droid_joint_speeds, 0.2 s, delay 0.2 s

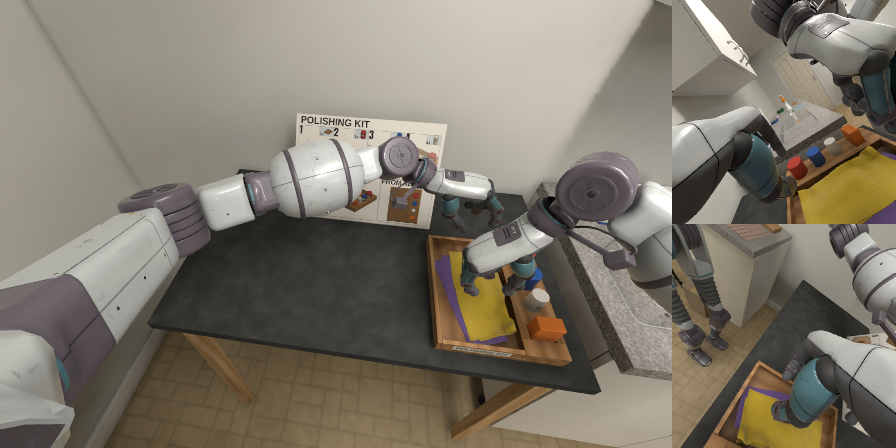R joints 60 55 -52 120 85 -85 -39, 508 -195 174, 3 -25 -97, -9 96 -26, 23, tips 21 28 153, 22 88 155, 9 54 93. L joints 73 25 -72 88 108 -38 -49, 676 -180 177, 3 -49 -87, -7 87 -49, 23, tips 21 -28 153, 23 -88 155, 9 -54 93. Torso joints 545. Base. Head 14 47. Camera 137 18 684, 66 16 -73, 24 -97 0

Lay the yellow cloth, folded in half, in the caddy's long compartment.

[0.01, -0.02, -0.01, 0.00, -0.01, -0.01, 0.02, 0.81, 0.000, 0.000, 0.000, 0.000, 0.000, 0.000, 0.000, 0.000, 0.000, 0.00, 0.01, 0.01, 0.00, 0.01, -0.01, -0.01, 0.81, 0.000, 0.000, 0.000, 0.000, 0.000, 0.000, 0.000, 0.000, 0.000, 0.000, 0.000, 0.000, 0.00, 0.00, 0.00]
